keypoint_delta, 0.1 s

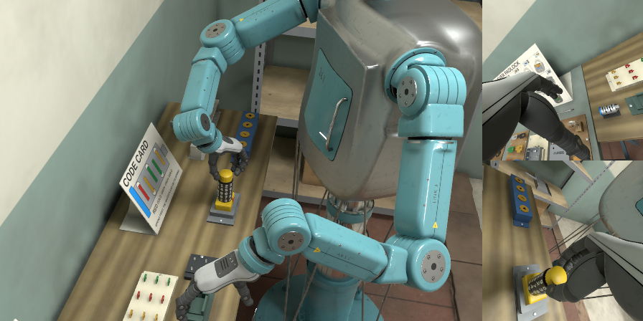R 4 905 1070, 0 100 0, 83 -1 56, 39, tips 15 20 125, 21 74 125, 4 74 126. L -6 803 584, 0 100 0, 97 0 24, 96, tips 15 12 123, 21 -106 124, 4 -106 125. Base. Camera 1833, 3 63 78, 100 -5 0

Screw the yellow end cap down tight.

R500501500500500500500500500t500500500i500501500m500500500 L500500500 B500500500
